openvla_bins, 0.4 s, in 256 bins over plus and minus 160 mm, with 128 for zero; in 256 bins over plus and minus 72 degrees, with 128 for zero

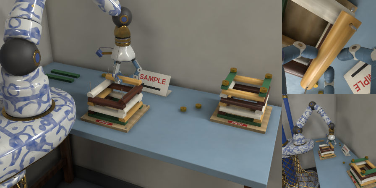R -69 -55 1302, 0 89 45, 44 -40 80, 33, tips 0 -28 132, 19 12 132, -21 13 131. Base. Camera 1463, 0 -89 -46

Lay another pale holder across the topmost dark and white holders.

128 128 129 128 128 128 70 128 122 130 130 133 129 126 132 128 128 128 128
